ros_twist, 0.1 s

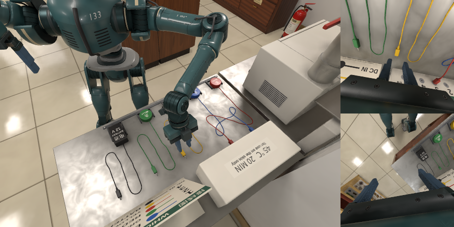R 403 -109 367, 0 0 -100, 0 100 0, 110. L 527 361 70, 26 14 -95, -46 89 1, 30. Base. Camera 785 301 680, -56 2 -83, 6 100 -1

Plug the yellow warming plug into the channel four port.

right_twist: {linear: {x: 0.000, y: 0.000, z: 0.000}, angular: {x: 0.00, y: 0.00, z: 0.00}}
right_gripper: {position: 0.110}
left_twist: {linear: {x: 0.003, y: -0.007, z: -0.016}, angular: {x: 0.00, y: 0.00, z: 0.00}}
left_gripper: {position: 0.030}
cmd_vel: {linear: {x: 0.000, y: 0.000}, angular: {z: 0.00}}
